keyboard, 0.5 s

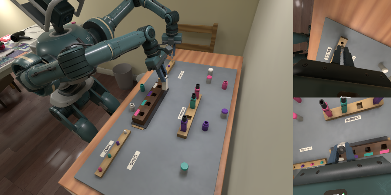R 31 463 631, 31 94 -15, -44 0 -90, 20. L 99 515 939, -1 100 0, 96 1 -28, 10. Base. Camera 604, -7 67 74, 99 11 0

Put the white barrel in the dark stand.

R> a24 f13 w43 x10 L> x10
